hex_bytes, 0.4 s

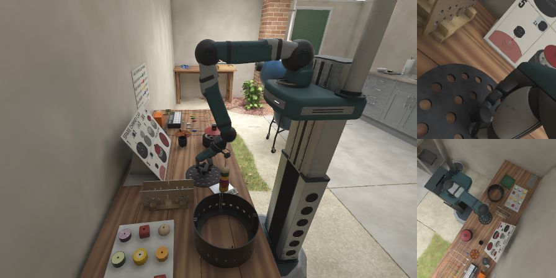R -14 616 773, 0 100 0, -100 0 -1, 11, tips 15 28 124, 15 64 125, 7 44 74. Base. Camera 1488, 1 48 88, 100 -2 0

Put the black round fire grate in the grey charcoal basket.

800800800800800800FFF8369A174585366A7368018017D2800800800
